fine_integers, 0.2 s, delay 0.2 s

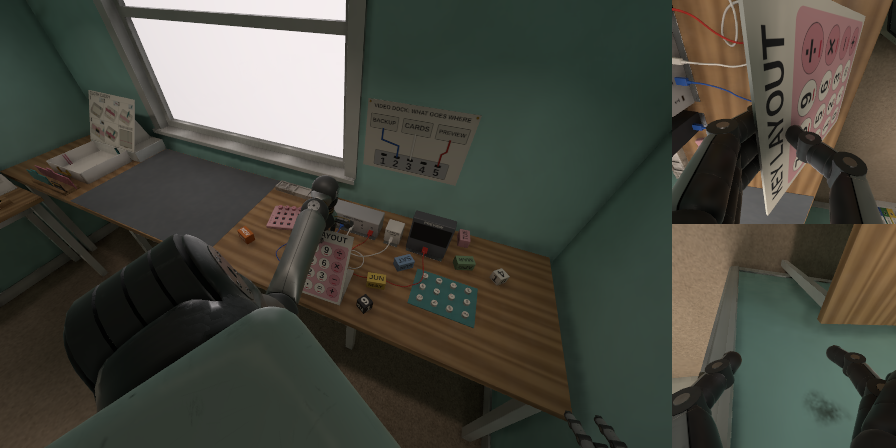R 465 -224 996, 35 -8 -93, 74 64 22, 85, tips 0 -52 145, 23 102 129, 0 50 147, -23 102 129. L 477 580 972, 3 16 -99, -90 -43 -10, 1, tips 0 11 144, 23 -7 147, 0 -8 147, -23 -8 147. Base. Head 50 44. Camera 106 63 1650, 46 55 -70, 77 -64 0
46489,-22426,99618,12016,25110,1103,8473,0,-5241,14514,2303,10214,12896,0,5002,14652,-2303,10239,12893,47739,58041,97194,-25272,15890,863,57,0,1062,14415,2303,-702,14657,0,-765,14677,-2303,-835,14673,0,0,0,8726,7683

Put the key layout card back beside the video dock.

46526,-22406,99599,12013,25111,1095,8503,0,-5204,14518,2303,10171,12976,0,4934,14669,-2303,10169,12963,50293,60344,97083,-25267,15979,1041,0,0,454,14197,2303,-266,14452,0,-272,14478,-2303,-257,14469,-1,-4,-1,8723,7682
